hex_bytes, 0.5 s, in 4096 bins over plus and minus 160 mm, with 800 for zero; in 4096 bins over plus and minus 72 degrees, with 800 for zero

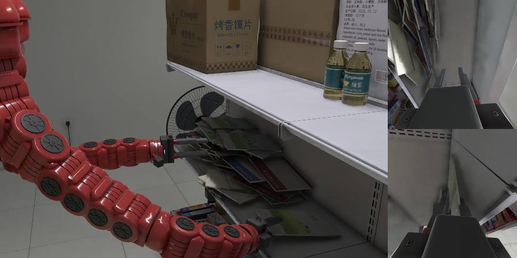R 218 571 888, 65 25 72, -25 96 -11, 32. L 29 431 1132, 98 0 17, 0 -100 0, 30. Camera 1564, 0 31 95, 100 1 0

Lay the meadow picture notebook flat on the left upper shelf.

7A388779E67D82D76E9A8802800801800800800A15
